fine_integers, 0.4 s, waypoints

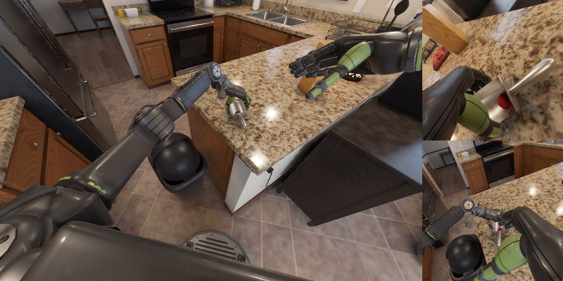R 437 -118 1223, -9 74 -67, 99 12 1, 96, tips 15 -12 123, 21 106 124, 4 106 125, -13 107 122, -28 104 102. L 668 5 941, 11 -9 -99, -35 93 -12, 72, tips 15 -3 125, 21 -90 125, 4 -90 125, -12 -90 122, -27 -90 109. Camera 99 14 1380, 62 13 -77, 20 -98 0
43711,-11841,122257,-16015,-18197,-7182,9600,1492,-1201,12307,2112,10563,12425,394,10631,12533,-1256,10666,12163,-2816,10434,10224,66788,543,94147,-5534,29912,-1624,7194,1521,-284,12466,2102,-8960,12539,409,-8995,12527,-1242,-9043,12157,-2687,-8975,10894

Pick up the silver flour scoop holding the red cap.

43714,-11866,122256,-16017,-18210,-7185,9600,1492,-1200,12307,2112,10562,12425,393,10631,12533,-1256,10666,12164,-2816,10434,10224,66793,562,94202,-5533,29911,-1631,4833,1622,-3085,12279,2098,-7403,12542,410,-8131,12527,-1240,-8500,12156,-2753,-8953,10877
